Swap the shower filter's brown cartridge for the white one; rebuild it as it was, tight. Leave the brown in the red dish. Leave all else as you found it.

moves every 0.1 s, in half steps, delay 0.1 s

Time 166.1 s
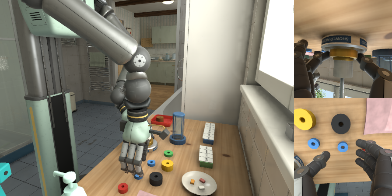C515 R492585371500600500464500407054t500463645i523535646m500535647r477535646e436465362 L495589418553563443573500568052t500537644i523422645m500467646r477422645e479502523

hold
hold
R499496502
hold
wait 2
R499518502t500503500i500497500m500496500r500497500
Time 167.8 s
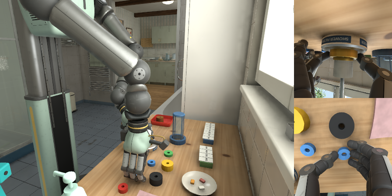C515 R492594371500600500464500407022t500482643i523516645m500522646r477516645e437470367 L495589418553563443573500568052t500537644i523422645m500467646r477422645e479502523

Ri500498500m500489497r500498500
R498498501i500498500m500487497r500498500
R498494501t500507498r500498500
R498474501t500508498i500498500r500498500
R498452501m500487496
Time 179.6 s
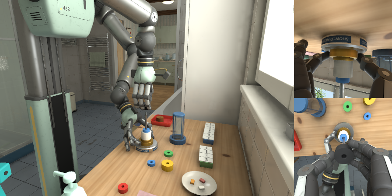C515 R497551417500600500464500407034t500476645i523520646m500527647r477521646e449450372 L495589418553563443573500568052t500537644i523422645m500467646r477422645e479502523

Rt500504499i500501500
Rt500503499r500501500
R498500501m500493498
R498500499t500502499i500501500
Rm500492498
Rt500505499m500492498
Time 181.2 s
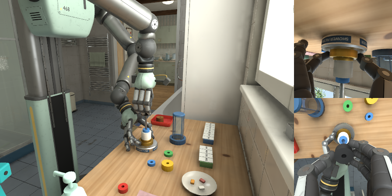C515 R497557417500600500464500407034t500475645i523521646m500527647r477521646e449453373 L495589418553563443573500568052t500537644i523422645m500467646r477422645e479502523

Ri500502500m500495499
R498510501t500502499r500501500
R498526501
R498544501m500496499
R498558501
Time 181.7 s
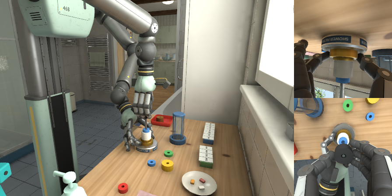C515 R497561417500600500464500407035t500474645i523523646m500527647r477522647e449454373 L495589418553563443573500568052t500537644i523422645m500467646r477422645e479502523

R498558501t500505499i500499500m500494499r500499500
R498546501t500507498i500498499m500493498r500498499
R498528501m500492498
Ri500498500m500493498
Rt500505499
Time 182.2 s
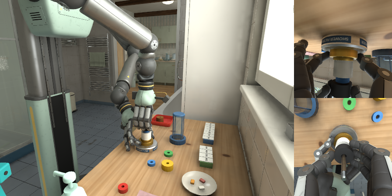C515 R497573417500600500464500407034t500475645i523521645m500527647r477521646e449462377 L495589418553563443573500568052t500537644i523422645m500467646r477422645e479502523

Rm500492498
Rm500493498
R498500501t500503499m500496499
Rt500501500m500500501
R498500501t500499500i500501500m500501500r500501500
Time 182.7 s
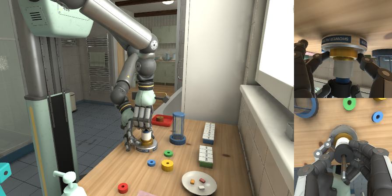C515 R497573417500600500464500407034t500475645i523520646m500527647r477521646e449462377 L495589418553563443573500568052t500537644i523422645m500467646r477422645e479502523

R498500501i500502500
Rt500498500m500501500r500502500
Ri500503500m500501500r500502500
R498482501t500495500i500506500m500505500r500506500
R498454501t500492499i500510500m500507499r500510500
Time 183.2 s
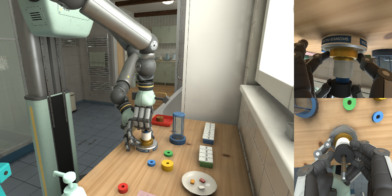C515 R497573417500600500464500407038t500473645i523523646m500529648r477523646e449462377 L495589418553563443573500568052t500537644i523422645m500467646r477422645e479502523

R500424500t500491500i500511500m500507499r500511501
R499406496t500493500m500504499
R503414474
R508448435m500499500r500502500
R512490409m500499500
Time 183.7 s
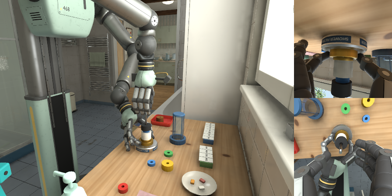C515 R498554413500600500464500407053t500464645i523534646m500536646r477534647e448451371 L495589418553563443573500568052t500537644i523422645m500467646r477422645e479502523

R516522401r500501500
R514550414
R511572432
R507588454
R503600474
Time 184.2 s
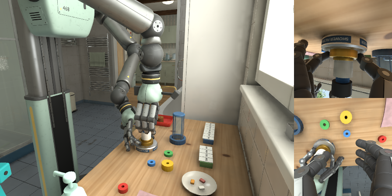C515 R501563391499600500464500407053t500464645i523534646m500535647r477534647e443453366 L495589418553563443573500568052t500537644i523422645m500467646r477422645e479502523

R501592489
R499578496
R498550501
hold
R499502502
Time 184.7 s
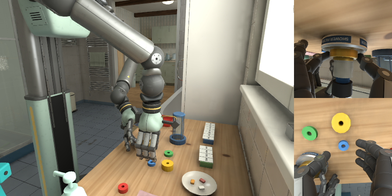C515 R502585387499600500464500407053t500464645i523534646m500535647r477534647e445467374 L495589418553563443573500568052t500537644i523422645m500467646r477422645e479502523

hold
hold
R501518502t500504500i500497501m500497500r500496500
R500536500t500507500i500494500m500493500r500493500
R498540501t500510500i500490500m500490500r500490500
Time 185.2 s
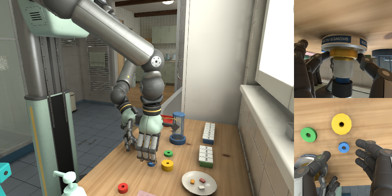C515 R502588388500600500464500407051t500465645i523534647m500534647r477533647e445468375 L495589418553563443573500568052t500537644i523422645m500467646r477422645e479502523

R501532502t500512500i500489500m500488500r500488500
R499520502t500512500i500488500m500488500r500489500
Rt500504499i500499500m500498500r500498500
R496504499t500509497i500496499m500496499r500495499
Rt500515495i500494498m500493498r500492498
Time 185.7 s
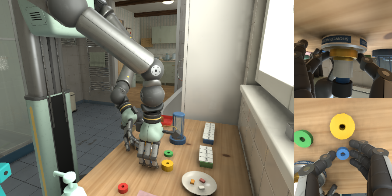C515 R503594388500600500464500407027t500477645i523522646m500521646r477521647e446473380 L495589418553563443573500568052t500537644i523422645m500467646r477422645e479502523

R496502499i500493498
R496500501m500493499
Ri500496499m500491498r500496499
R496498499m500489497
Ri500498500
